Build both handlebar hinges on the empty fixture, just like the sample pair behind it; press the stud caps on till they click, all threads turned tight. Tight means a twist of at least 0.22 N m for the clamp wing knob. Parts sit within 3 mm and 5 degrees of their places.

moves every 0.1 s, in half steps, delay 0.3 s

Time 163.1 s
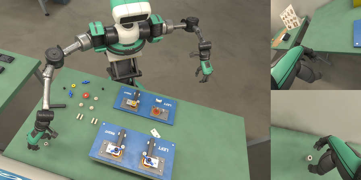C558 R387732302500600500428500430054t515512624i523581626m507581625r490540566l479539559e398671404 L624708410500600500460500592036t515479625i524428625m506428625r490460566l479461559e620678516

hold
hold
R503500501
hold
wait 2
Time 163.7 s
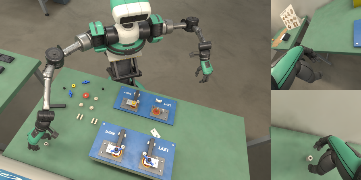C558 R387732302500600500428500430054t515512624i523581626m507581625r490540566l479539559e398670404 L624708410500600500460500592036t515479625i524428625m506428625r490460566l479461559e620678516

R501514502t500505500i500495500m500495500
R501530502
R501536502t500505500i500495500m500495500
R501530502t500504500i500495500m500495500
R501516502t500504500i500495500m500495500
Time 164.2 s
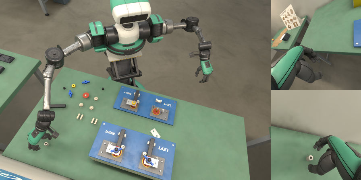C558 R387734302500600500428500430049t515514624i523578626m507578625r490540566l479539559e398671404 L624708410500600500460500592036t515479625i524428625m506428625r490460566l479461559e620678516

R501506502t500504500i500494500m500495500
Rt500504500i500494500m500495500
Rt500504500i500494500m500495500
Rt500504500i500494500m500495500
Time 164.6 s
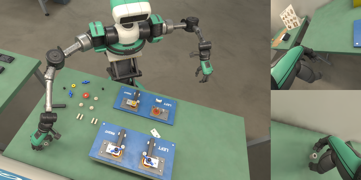C558 R387740303500600500428500430037t515520624i523572626m506572625r490540566l479539559e398673404 L624708410500600500460500592036t515479625i524428625m506428625r490460566l479461559e620678516

Rt500504500i500494500m500495500
Rt500504500i500494500m500495500
Rt500504500i500494500m500495500
Rt500504500i500494500m500495500
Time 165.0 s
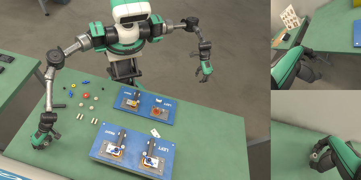C558 R388740303500600500428500430026t515524624i523564626m506566625r490540566l479539559e398673404 L624708410500600500460500592036t515479625i524428625m506428625r490460566l479461559e620678516

Rt500505500i500494500m500495500
Rt499505500i500494500m500495500
Rt499500500i500494499m500495500
Rt500504499i499497499m500498499
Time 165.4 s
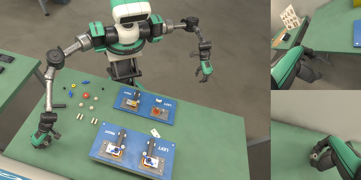C558 R388740303500600500428500430014t516529624i524557626m506559625r490540566l479539559e398673404 L624708410500600500460500592036t515479625i524428625m506428625r490460566l479461559e620678516

Rt501510497i499497498m499497498r500500497l500500498
Rt502512497l501500497
Rt501511497i499495498m500495498r500500497
Ri499494498r500500497l501501497
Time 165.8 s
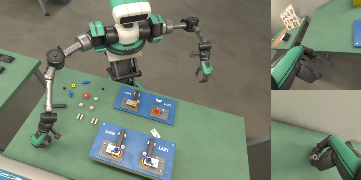C558 R388740303500600500428500430011t515529625i524553626m507557626r490540566l479539559e398673404 L624708410500600500460500592036t515479625i524428625m506428625r490460566l479461559e620678516

Rt501509498r500500497
R500496500r500500497l500500498
R500486500r500500497l500500498
R503474503
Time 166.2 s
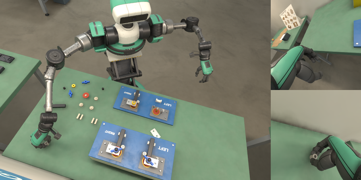C558 R388740303500600500428500430009t515531624i524554626m507558626r490540562l479540555e398673404 L624708410500600500460500592036t515479625i524428625m506428625r490460566l479461559e620678516

R524462519500498500500r500501497l500501498
R550458537
R573462556500496500500
R589474570500494500500r499501499l500501499
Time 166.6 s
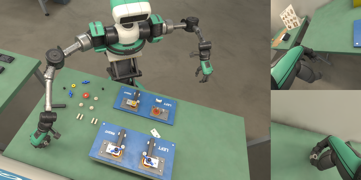C558 R388736303500600500429500430009t515531624i524553626m507557626r490540558l479540553e396671406 L624708410500600500460500592036t515479625i524428625m506428625r490460566l479461559e620678516

R597482575
R599488575503496501500
R599488575503494501500e491494510
R599488575502494499500e495492504
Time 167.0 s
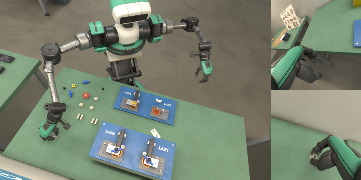C558 R404729315500600499431499428009t515531624i524553626m507557626r490542556l478541551e389670413 L624708410500600500460500592036t515479625i524428625m506428625r490460566l479461559e620678516

R600488577e502490499
R600490577504496499500e510490492
R599488575502494499500e518484485
R601490574502494499500t502510497m499494497r500501499e523482477
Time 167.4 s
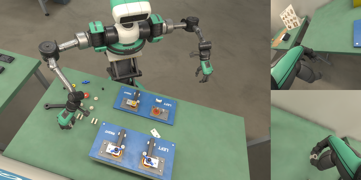C558 R425727330499600499433499426009t515531624i524553626m507557626r490542556l478541551e387669415 L624708410500600500460500592036t515479625i524428625m506428625r490460566l479461559e620678516

R604490569502494499500e535476468
R606490564
R610488556502496499500
R615488548502494499500
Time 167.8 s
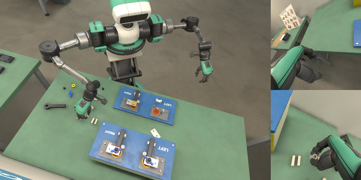C558 R446724345500600499436499423009t516531624i524554626m506557625r490542556l478541551e392665410 L624708410500600500460500592036t515479625i524428625m506428625r490460566l479461559e620678516

R619490540503494501500e590464449
R620490531503494501500
R621486522502494499500
R622486520
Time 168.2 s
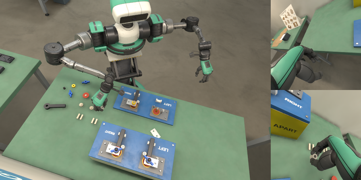C558 R470722356499600499439499421009t516531624i524554626m506557625r490543556l478542551e407659400 L624708410500600500460500592036t515479625i524428625m506428625r490460566l479461559e620678516

R621488518501496497500
R621488518499494498500
R621488518500494500500
R621486518500494500500
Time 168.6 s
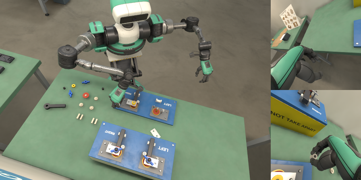C558 R495719360499600501441500419009t516531624i524554626m506557625r490543556l478542551e430655392 L624708410500600500460500592036t515479625i524428625m506428625r490460566l479461559e620678516

R621488518499494498500
R621492516499494498500
R618506515499494498500
R610524516
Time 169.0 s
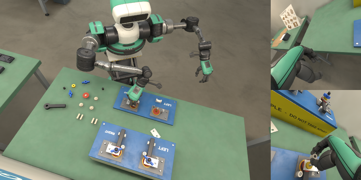C558 R521717364499600501444500417009t516531624i524554626m506557625r490543556l478542551e454655391 L624708410500600500460500592036t515479625i524428625m506428625r490460566l479461559e620678516

R581546511499496498500
R546558505e544548510
R518548498e516546498
R503530497497498499500e502532495
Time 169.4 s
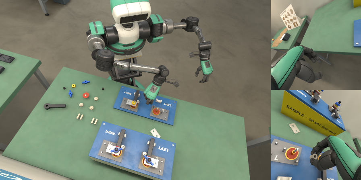C558 R545720367499600501447501415009t516531624i524554626m506557625r490543556l478542551e476660396 L624708410500600500460500592036t515479625i524428625m506428625r490460566l479461559e620678516

Re496516495
hold
R498500501
hold
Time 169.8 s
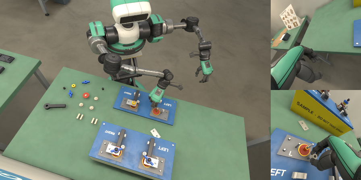C558 R549728367499600501448500414009t516531624i524554626m506557625r490543556l478542551e478667396 L624708410500600500460500592036t515479625i524428625m506428625r490460566l479461559e620678516

R499500498501500497500
R499502496505500496500
R498504494507500495500
R499506496
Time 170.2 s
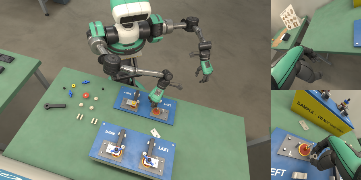C558 R549729367499600500449500414009t516531624i524554626m506557625r490543556l478542551e478667395 L624708410500600500460500592036t515479625i524428625m506428625r490460566l479461559e620678516

R499506498504500499500
R498506501
R498506501500500500500
R501506502
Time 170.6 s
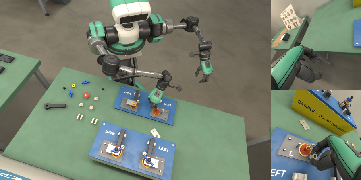C558 R549730366502600504449504414009t516531624i524554626m506557625r490543556l478542551e477668395 L624708410500600500460500592036t515479625i524428625m506428625r490460566l479461559e620678516

R501506502
R500508500
R500508500e499512498
R500510500
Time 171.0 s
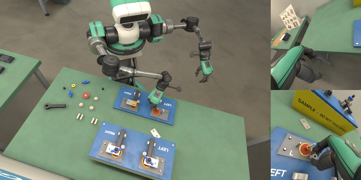C558 R549731367502600504449505414009t516531624i524554626m506557625r490543556l478542551e477669395 L624708410500600500460500592036t515479625i524428625m506428625r490460566l479461559e620678516

R500510500
R498510501
R498510501
R500508500
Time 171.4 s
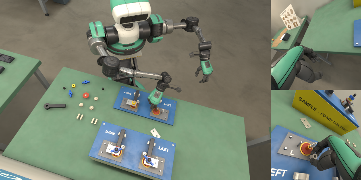C558 R549733366502600504449505414009t516531624i524554626m506557625r490543556l478542551e477671394 L624708410500600500460500592036t515479625i524428625m506428625r490460566l479461559e620678516

R500508500e497516499
R500508500
R500506500
R500500500
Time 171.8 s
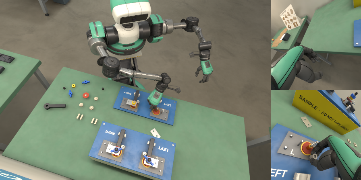C558 R549735366502600504449505414009t516531624i524554626m506556625r490543556l478542551e477673394 L624708410500600500460500592036t515479625i524428625m506428625r490460566l479461559e620678516

hold
Rt501510498i498494498m500496498
hold
hold
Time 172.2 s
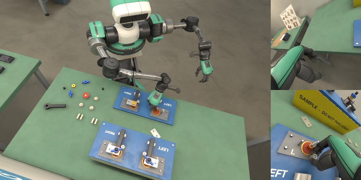C558 R549735366502600504449505414009t516531624i524553626m506556625r490543556l478542551e477673394 L624708410500600500460500592036t515479625i524428625m506428625r490460566l479461559e620678516

hold
hold
R498502501
R498506501
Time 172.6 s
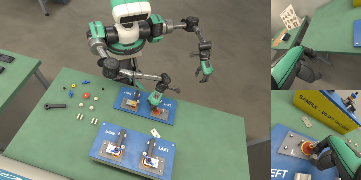C558 R549735366502600504449505414009t516531625i524553626m506556625r490543556l478542551e477673394 L624708410500600500460500592036t515479625i524428625m506428625r490460566l479461559e620678516

hold
hold
hold
hold
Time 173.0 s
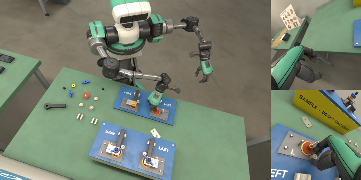C558 R549735366502600504449504414009t515530625i524553626m506556625r490543556l478542551e476673394 L624708410500600500460500592036t515479625i524428625m506428625r490460566l479461559e620678516

hold
hold
hold
hold
hold
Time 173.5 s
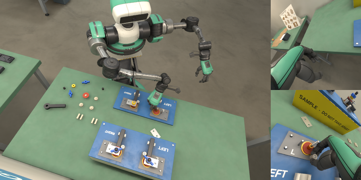C558 R549736366502600504449504414009t515531625i524553626m506556625r490543556l478542551e476673394 L624708410500600500460500592036t515479625i524428625m506428625r490460566l479461559e620678516

hold
hold
hold
hold
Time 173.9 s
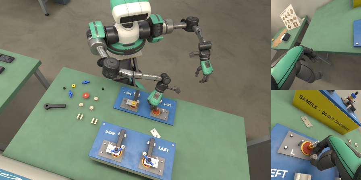C558 R549736366502600504449504414009t515531625i524553626m506556625r490543556l478542551e476673394 L624708410500600500460500592036t515479625i524428625m506428625r490460566l479461559e620678516

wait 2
R500502500t501506498i499497499m500498499
Rt500501500i500499500m500499500
R500500500t500499500i500501500m500501500
R500494500t500499500i500502500m500502500
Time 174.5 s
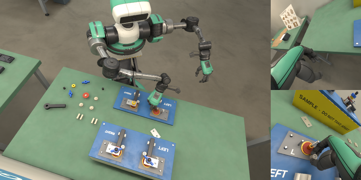C558 R549736366502600504449504414009t515531625i524553626m506556625r490543556l478542551e476673394 L624708410500600500460500592036t515479625i524428625m506428625r490460566l479461559e620678516

R500482500t500498500i500503500m500503500
R500466500t500498500i500503500m500503500
R499450503t500494500i500511500m500508500r500498502l500499502
R499434503t500495500i500513500m500508500r500498506l501498505
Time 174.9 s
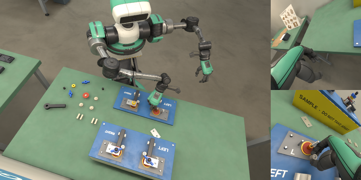C558 R549735366502600504449505414013t515528625i524555626m506558625r490543556l478542551e476673394 L624708410500600500460500592036t515479625i524428625m506428625r490460566l479461559e620678516

R500416500496500501500t500499500m500506500r500499504l500499504
R500410500493500505500m500503500r500500503
R501440502493500505500r500501504l500500502
R501476502
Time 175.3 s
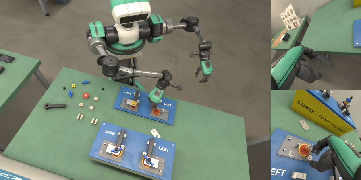C558 R549723367502600504449504414028t515523625i524566626m506566625r490541560l479540554e476666395 L624708410500600500460500592036t515479625i524428625m506428625r490460566l479461559e620678516

Rr500500502
Rr500500502l500500502
hold
Rr500499501
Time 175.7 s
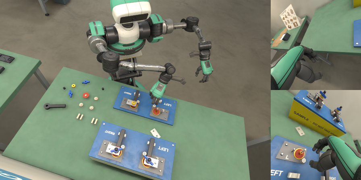C558 R549713367500600500449500414029t515525625i524569626m506568625r490541564l478540557e477662396 L624708410500600500460500592036t515479625i524428625m506428625r490460566l479461559e620678516

Rr500499501l501500501 B499499497
B497495488
Rl501499501 B495489474
B492484460
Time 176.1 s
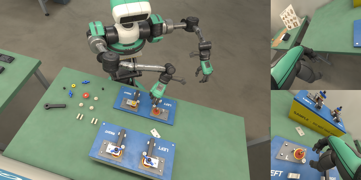C558 R549713366500600500449500414029t515525625i524569626m506568625r490541566l478540559e476662396 L624708410500600500460500592036t515479625i524428625m506428625r490460566l479461559e620678516

B488479448
B486475438
L497496503 B484472430
B483471425
